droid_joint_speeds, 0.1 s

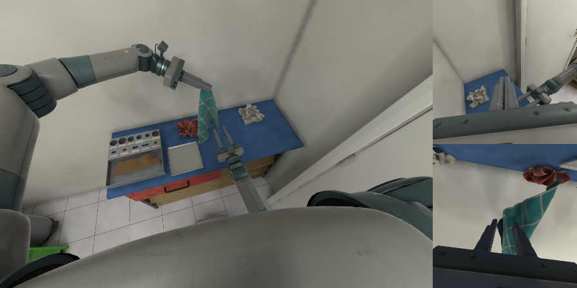R joints -11 -2 -8 96 -9 10 6, 603 -133 950, 98 15 9, -16 99 0, 39. L joints 86 21 -101 71 -21 55 -88, 648 -92 1195, -28 -86 -42, -95 30 1, 2. Torso joints 899. Base. Head -12 58. Camera 123 -14 1609, 51 -11 -85, -21 -98 0

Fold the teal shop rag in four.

[0.00, 0.00, 0.00, 0.00, 0.00, 0.00, 0.00, 0.69, 0.00, 0.00, 0.00, 0.00, 0.00, 0.00, 0.00, 1.00, 0.000, 0.000, 0.000, 0.00, 0.00, 0.00]
